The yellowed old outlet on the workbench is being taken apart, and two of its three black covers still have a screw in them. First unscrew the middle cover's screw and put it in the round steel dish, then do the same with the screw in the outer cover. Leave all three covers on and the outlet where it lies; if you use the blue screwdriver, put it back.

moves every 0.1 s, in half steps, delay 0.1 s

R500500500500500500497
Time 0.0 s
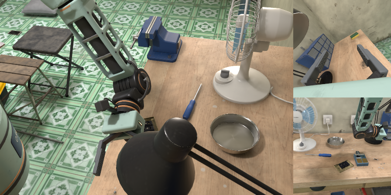C543 R471639339486516402410539519080e427552412

R502502504503502495500
R506506510505504487487
R513516526511508472500
R523530543520512454491
R535544564529520434500
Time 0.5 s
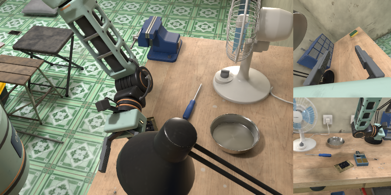C543 R472640341485520403414546523063e426551412

R546554580536526417496
R554560591540536406500
R559564598542542402500
R558564603546552404500
R559564606548558408500
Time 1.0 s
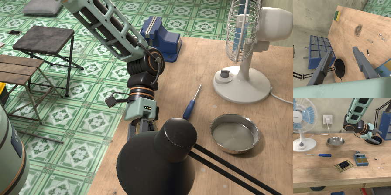C543 R481651358487552415458574552054e425550412

R561562607551564412500e503498483
R561560607551570416500
R563560608553576424500
R560558608553582431500
R561558611556586440500
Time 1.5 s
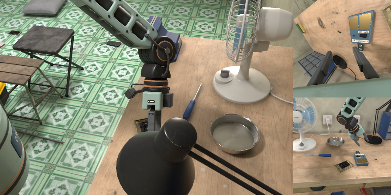C543 R493664379494583444530555578054e426550410

R562556609557590445500
R561554611559592453500
R561552611562594460500
R561550611564596470500
R561548611566598478500
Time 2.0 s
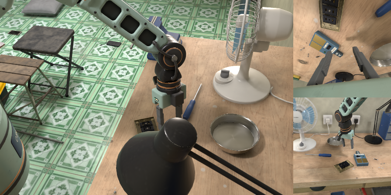C543 R504675401502598482585507552054e430555407

R562548612568598486500e536552449
R561546611568598493500e536558445
R556542604565590498500
R552536594560580504500
R541528572550564506500
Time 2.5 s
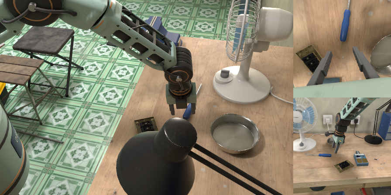C543 R516684423511597522599491488054e436565398

R528518551536546505500
R518512529524528502500
R507506516513514501500
hold
hold
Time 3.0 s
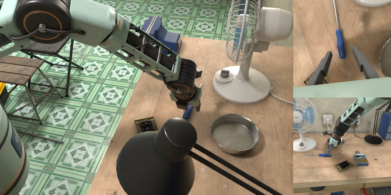C543 R521687432517591539592500461054e440572393

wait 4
R498498499
hold
hold
R497510501500500500478
R497522505500502500500
R496532507
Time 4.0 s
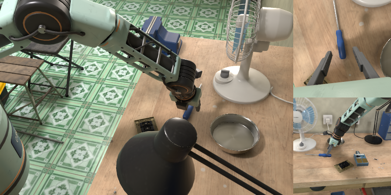C543 R521688432517591539592500460054e440573393

R498536508500504500500
R499538506
R498538503
R499532502
R500528500500500500494
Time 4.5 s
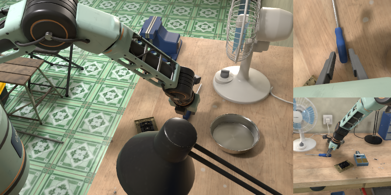C543 R521696434517591539591500459032e442577393

R500520500
R500514500
R500510500
hold
R500504500
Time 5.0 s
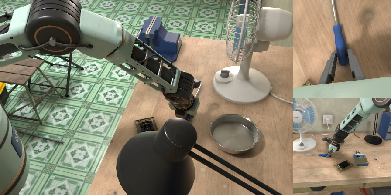C543 R521699434517591539591500459026e443579393

hold
R498502499500500500474
hold
hold
hold
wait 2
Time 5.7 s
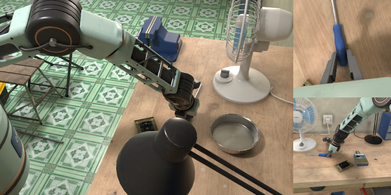C543 R521699433517591539591500459022e443580393

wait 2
R497480501
R495456501
R477422508
R455404514499494497500
R432410518493478492500
R420430519487458486500
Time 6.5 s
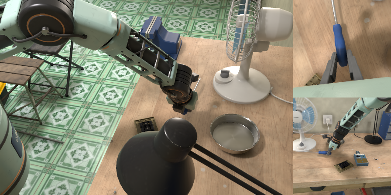C543 R517688435518590539592499460022e438567394

R420456519481434477500
R426476517478416471500e471450483
R428486516475402467500
R431488516475398467500
R431488516474396469500
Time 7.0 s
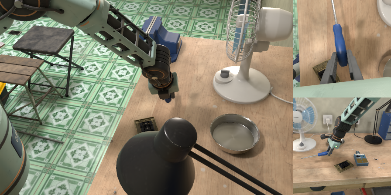C543 R502681438516593534598480509022e431556391

R431490516476396470500
R432490514475396472500
R432490514477396473500
R433490517477396473500
R433490517478394474500
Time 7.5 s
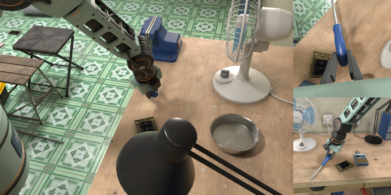C543 R490679440513595529566470568022e428551391

R431490516479394476500e481478493
R432488514478394478500e482478492
R432490514480394479500e482480494
R432488514480392479500e482478499
R431490516480392482500e482480499
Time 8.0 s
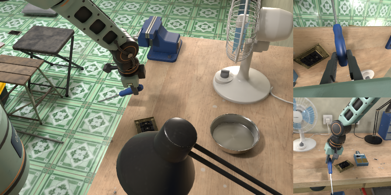C543 R475677444510597523490478597022e423545390

R432490514482392483500
R434490515481394485500
R434490515483392486500
R431490516483392486500
R431490516484392488500
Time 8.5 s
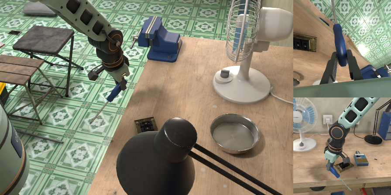C543 R462675446507598517425494566022e420542390

R431488516485392489500
R432488514484390491500e495496488
R434490515486390492500e498498487
R432490514486390492500e500500488
R431490516487390495500
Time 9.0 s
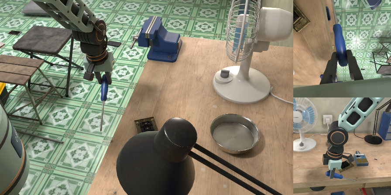C543 R448673449504599511400505496022e419540389

R431488516487390495500
R432490514488390497500
R434490515489390498500
R434492515488390500500e513514494
R436498514490396501500e518520497
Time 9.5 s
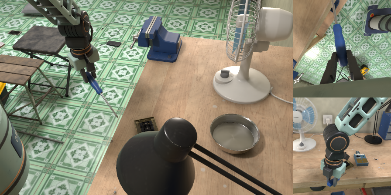C543 R436672452502600505425505434022e419541388

R447528511492414502500
R463560509495438501500
R482586503497464501500
R497592501
R509564496
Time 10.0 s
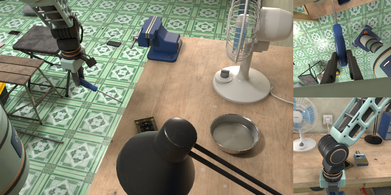C543 R427678454500600500472500404022e425547391

R515530495
R520496493
R526472492
R541452489e484480461
R550436485
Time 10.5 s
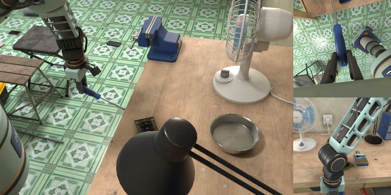C543 R428685453499600500474500403022e429552393

R559428481
R566428478
R573434477
R577440478
R580448477
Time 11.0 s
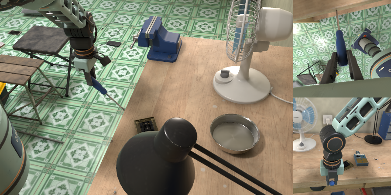C543 R440672450499600500474500403022e425548382

R586456475
R588464475
R587472474e511522472
R578482476
R568488479
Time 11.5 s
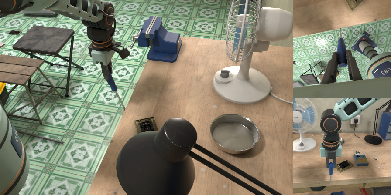C543 R458664445499600500474500403019e425551374

R549494487
R533496491
R519498495
hold
hold
